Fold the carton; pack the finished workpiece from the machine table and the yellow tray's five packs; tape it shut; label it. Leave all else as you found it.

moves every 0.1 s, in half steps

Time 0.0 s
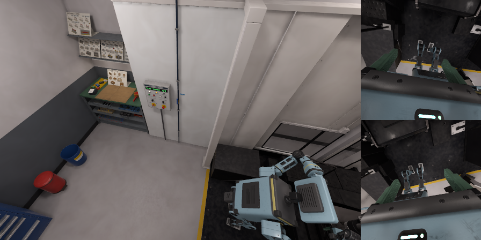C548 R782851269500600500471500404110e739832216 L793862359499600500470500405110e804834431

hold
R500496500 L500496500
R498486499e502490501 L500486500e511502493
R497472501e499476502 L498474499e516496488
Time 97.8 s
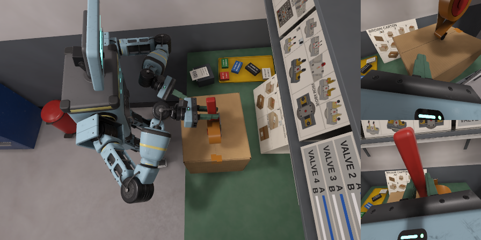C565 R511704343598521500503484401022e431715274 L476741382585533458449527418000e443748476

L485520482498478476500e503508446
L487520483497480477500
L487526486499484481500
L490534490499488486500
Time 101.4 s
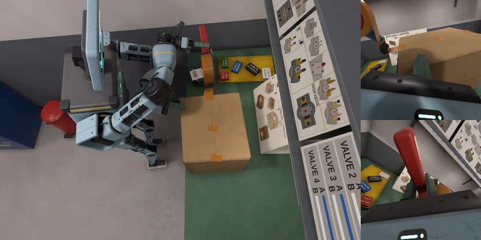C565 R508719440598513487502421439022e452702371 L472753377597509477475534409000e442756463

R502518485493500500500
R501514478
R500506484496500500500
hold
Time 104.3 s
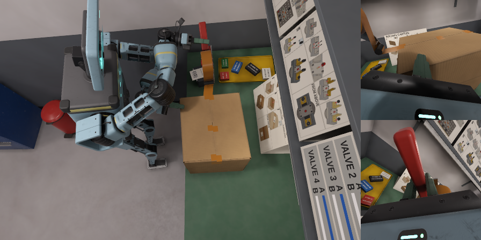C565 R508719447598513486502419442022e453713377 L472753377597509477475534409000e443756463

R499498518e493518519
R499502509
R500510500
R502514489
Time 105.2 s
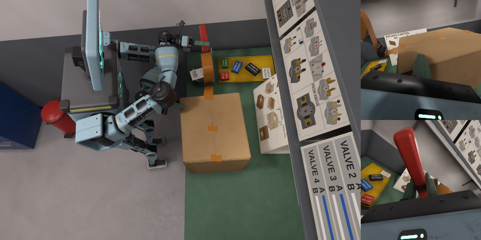C565 R508722446598513486502419442022e454717376 L472753377597509477475534409000e442756463

hold
hold
R500500500
hold
R499500497
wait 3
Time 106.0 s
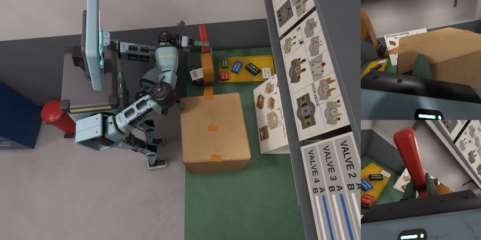C565 R508723445598513486502419442022e454717376 L472753377597509477475534409000e442755463

R500498496
R501498491
hold
hold
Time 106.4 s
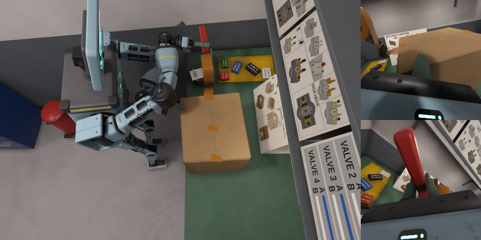C565 R508723444598513486502419442022e455717375 L472753377597509477475534409000e442755463

R501500498
hold
R500498500
R500490512
R498484524
R497482529
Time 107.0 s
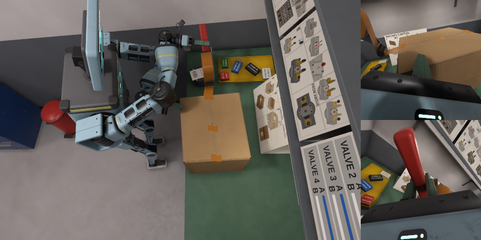C565 R508721447598513486502419442022e453716377 L472753377597509477475534409000e442755463

R500486521
hold
hold
hold
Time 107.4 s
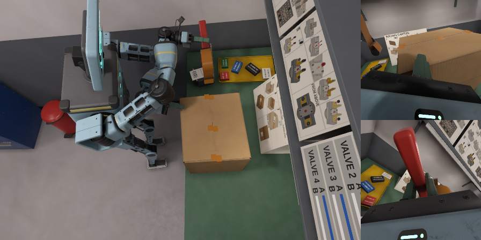C565 R508719449598513486502419442022e452716380 L472753377597509477475534409000e442756463

L485500522e502494517
L472492544e502490536
R499498502 L473492567501502503500e499494562
L477494579501504503500e493496581
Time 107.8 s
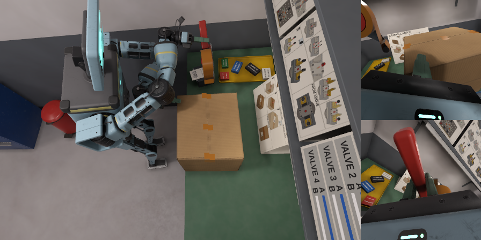C565 R508719449598513486502419442022e452716380 L467752385597510476474534410000e443754470

L483498589502506501500e484496599
L487500587500506500500e477494604
L493502556500504500500
hold
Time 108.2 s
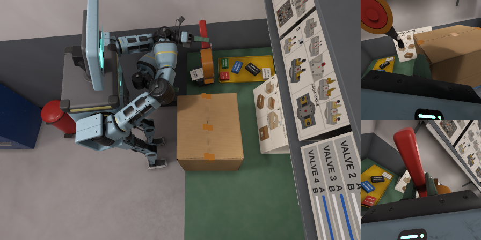C565 R508719450598513486502419442022e452716380 L464752402595510472470534411000e439753490

hold
hold
hold
L499500502
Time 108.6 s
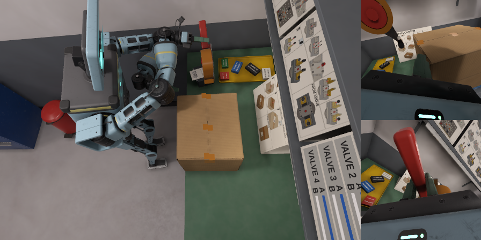C565 R508719449598513486502419442022e452716380 L465752402595510472470534411000e439753490

L499502502
L499502502
hold
hold
R502474473505500499500 L505494484500498500500
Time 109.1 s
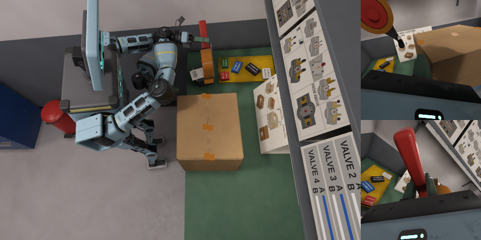C565 R508719449598513486502419442022e452716380 L464752402595510472470534411000e438754490

R503448446514502499500 L508490466500496500500
R504436429519502499500 L509488457500496500500
R505440427519500499500e521472431 L511492458500496500500e515494451
R505444427517500498500e519474428 L509492464500496500500e512492456
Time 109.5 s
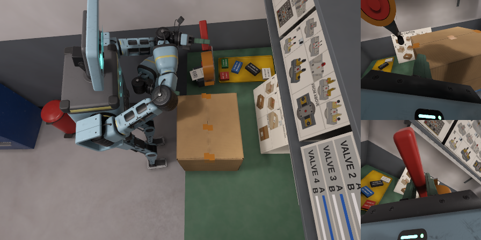C565 R509709438598514487502427432022e457711367 L466750395596511474472534410000e441753480

R503450423516500500500e518484425 L507494467e509494461
R503462414518500501500e517494418 L508498470500498500500
R503472403521502500500e518502409 L509500473
R503478395519502499500e513506401 L508500474
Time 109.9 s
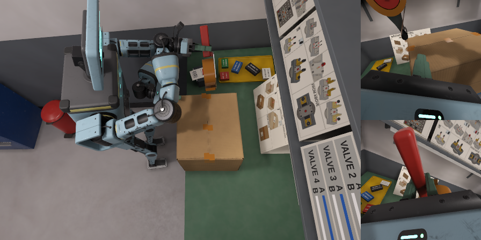C565 R510699417598516490502440420022e461709349 L469749388597510477474534410000e443752473

R504484394519500499500e508514398 L509504477
R503480395519500499500e501514399 L508502479
R503484395518500501500e495518400 L506504478
R503486395518500501500e490520402 L508504479
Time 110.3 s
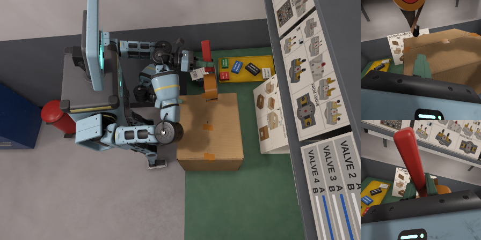C565 R510696394598518493502452412022e461713327 L470750383597510477474534410000e443753468

R502484393521502500500e482520402 L508504479
R502486393521502500500e475524403 L507504481
R502486393521500500500e468526403 L506504482
R502490393521500500500e462528406 L504504489
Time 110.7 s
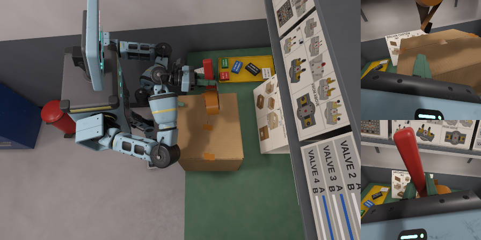C565 R511693371598519496502468405022e456718305 L472751378597510477474534410000e443753465

R502498393521500500500e456532408 L502506492
R502500393522500499500e448532410 L501506498
R502502393523502500500e442532413 L500508500
R502500393523502500500e432528417 L500506500
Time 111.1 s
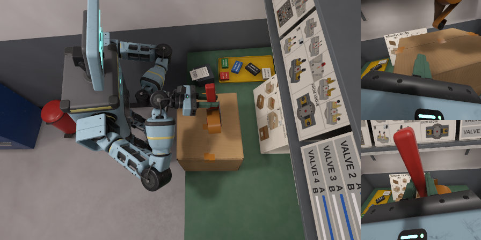C565 R511693347598520499502486401022e445725286 L472752377597510476474534410000e443753464

R501500394522500501500e427524423 L500506500
R500502392522500501500e420520426 L499506502
R501504390523500500500e414516432 L499506502
R503504391523500500500e410512439 L500504500
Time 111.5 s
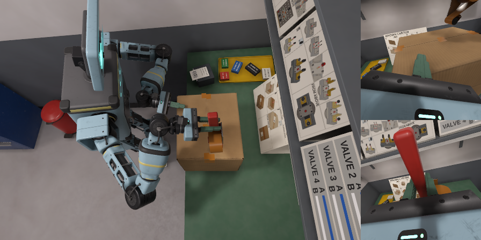C565 R512694327598521503502501400022e428730270 L472754378597511476474534410000e443754464

R501504394523502500500 L498502499
R500514396525502501500
R502524397525500501500 L499504502
R502530397525500501500
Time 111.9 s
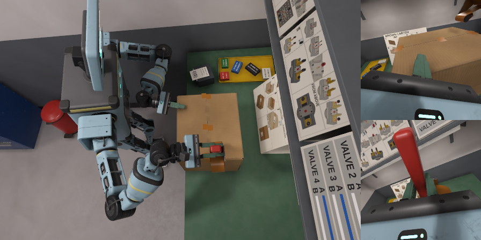C565 R513697304598520506502521402022e408730260 L472754377597510476474534410000e443754464

R501534399525500501500
R501536399525500501500
R501536399525500501500
R501536402525500501500e452488495
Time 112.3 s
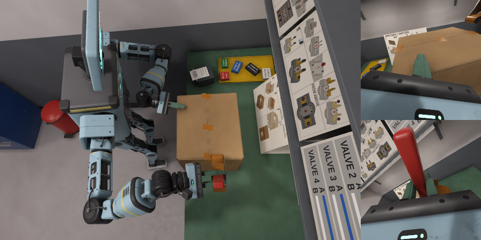C565 R513705282598519511502539408022e390725256 L472754377597510476474534410000e443754464

R502538404526502499500e467498497
R501540415526502499500
R500544428522502501500
R500550452520500502500
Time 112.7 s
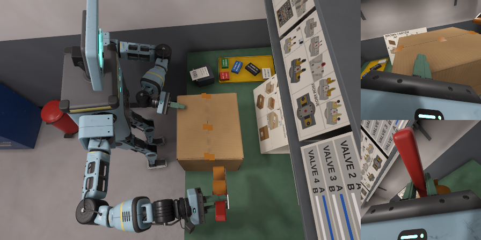C565 R513716261598517514502558418022e385725255 L472754377597510476474534410000e443754464

R501556475516500500500
R501562491514500499500
R500564500513500501500
R500566504513500501500
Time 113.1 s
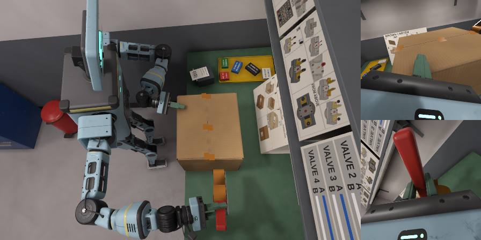C565 R513727258598515516502565424022e383727255 L472754377597510476474534410000e443754464

R500560507513500501500
R500536504
R501510503
hold
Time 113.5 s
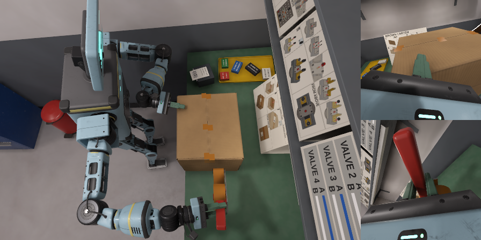C565 R514737259598515517502570429022e383730255 L472754377597510476474534410000e443754464

hold
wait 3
R497496501
R497496501503500499500
hold
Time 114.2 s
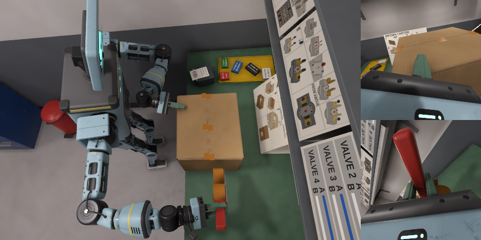C565 R513737259597515517502571429022e383730255 L472754377597510476474534410000e443754464

hold
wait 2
Re500514500
hold
Re500518500
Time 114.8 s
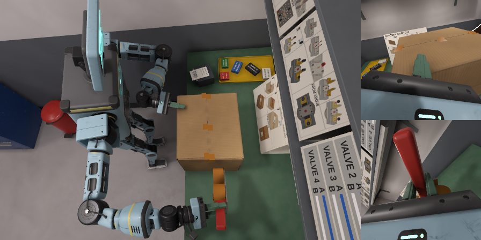C565 R513738259597515517501571429022e383731255 L472754377597510476474534410000e443755464

hold
Re503518499
hold
Re503520499
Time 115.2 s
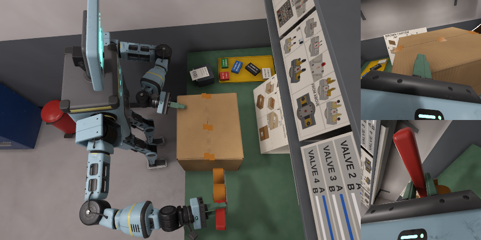C565 R513737258598515517502571429022e383735255 L472754377597510476474534410000e443754464

hold
Re502520501 Le500502500
hold
hold
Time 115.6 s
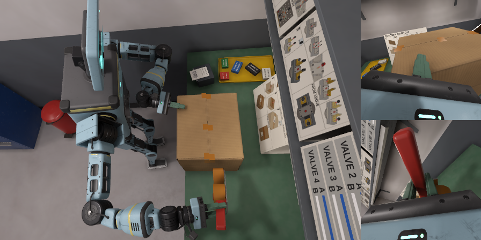C565 R513737258598515517501571429022e384738255 L472754377597510476474534410000e443754464

hold
hold
R486502513501502498500e484508500 L500504500
R474508524501504498500e469506501 L500506500
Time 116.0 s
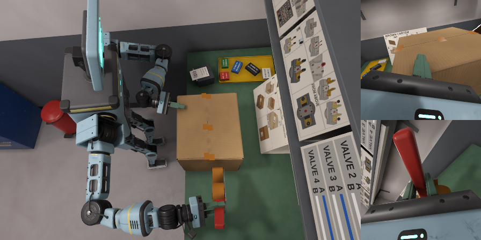C565 R512738260598514515501571429022e382739255 L472754377597510476474534410000e443754464

R470510529502504501500e468498500
R471508530502504501500e469496501 L500508500
R477502528
R484510528502502501500
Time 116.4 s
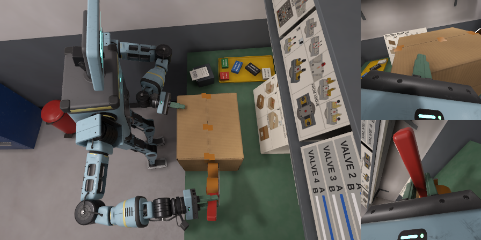C565 R506740266598515512498570429022e376738256 L472754377597510476475534409000e443755464

R490498525
R495502525
R499502530 L500508500
R500500528
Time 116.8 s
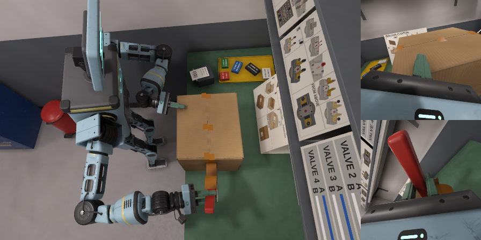C565 R505741270598515511498569428024e375740256 L472754378597509477475534409000e443755464

R501500519504500500500
R501498510
hold
hold
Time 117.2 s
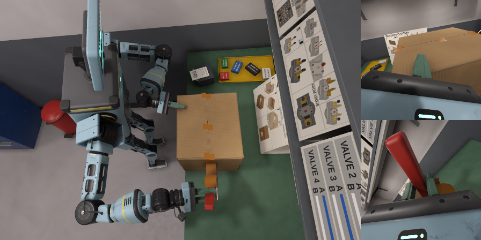C565 R505741272598515510497568427025e375741256 L472754378597509477475534409000e443755464

R502486497
R502472489
R501464487
R500462488
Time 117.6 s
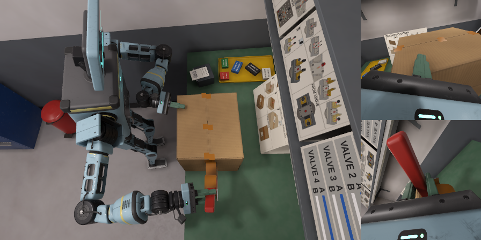C565 R505735270598515511497570429024e375739256 L472754378597509477475534409000e443755464

R500458496
R499454502497500498500
R501452510489500498500
R502450517485502498500
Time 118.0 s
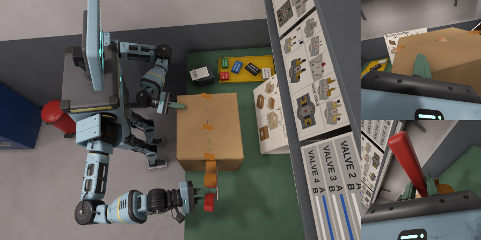C565 R505727270598515511498567426024e377737255 L472754378597509477475534409000e443755464

R501450526481502501500
R502452533478500501500
R502456540477500500500
R502462545473500498500
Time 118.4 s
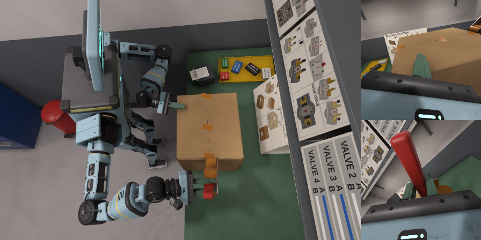C565 R505716278598518507497551414023e382735255 L472754378597509477475534409000e443755464

R502466549472500500500
R504472553474500501500
R505476556474498501500
R503478555474498501500
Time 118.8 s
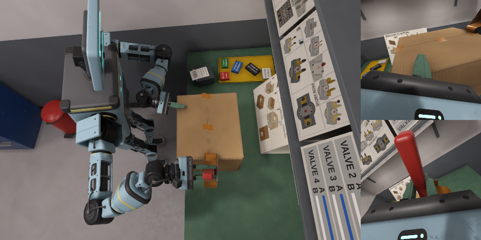C565 R505710289598519503497531405022e389732256 L472754378597509477475534409000e443755464

R501480554474500501500
R502486552475500499500
R503490550478500499500
R503494548478500501500
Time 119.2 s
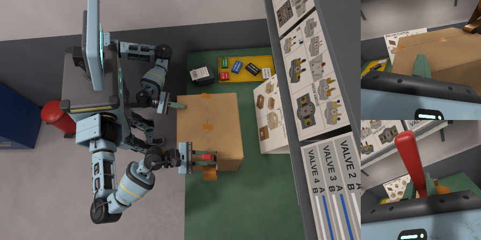C565 R505706300598520499497515401022e397729257 L472754378597509477475534409000e443755464

R504496546480500502500
R504500546481500501500
R504502549484500500500e538482510
R504504553485500503500e540478514
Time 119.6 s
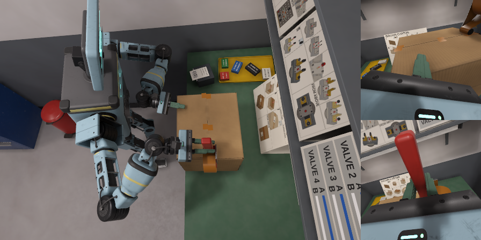C565 R506705309598519497496504400022e405726259 L472754378597509477475534409000e443755464

R506506559486500504500
R507506564489500503500
R505508567490500501500
R507508568490500501500
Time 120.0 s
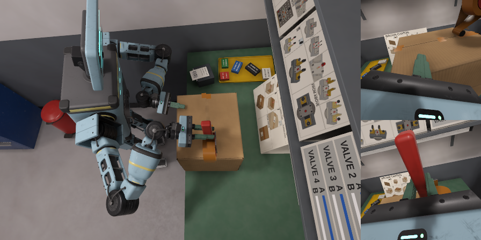C565 R506704323598519495496495400022e416722264 L472754378597509477475534409000e443755464

R507508568491500504500
R506508570491500504500e557472537
R506508570490498501500e552470542
R506508570490498501500
